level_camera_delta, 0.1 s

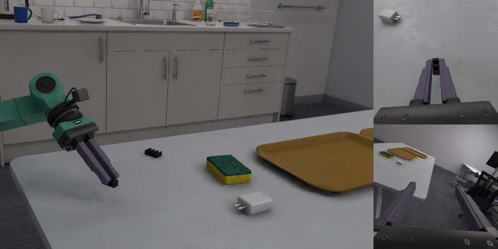R -261 171 177, 85 7 52, 51 -31 -80, 80. L -133 369 790, 66 61 -43, -55 0 -83, 13. Camera 426, 2 30 95, 100 -6 0

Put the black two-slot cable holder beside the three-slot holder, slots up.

R500500500 L500494504500497500487
